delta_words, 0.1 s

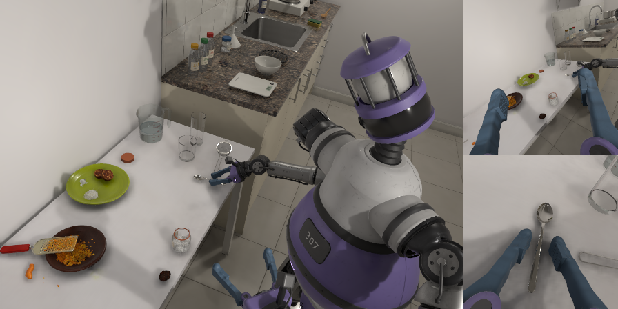R 58 1048 1183, -81 57 12, 15 0 99, 27. L 105 647 481, -39 7 92, 92 -3 39, 100. Camera 1067, 8 61 79, 99 -12 0

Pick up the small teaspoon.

R down 1 tipaway 0 close 10 L right 0
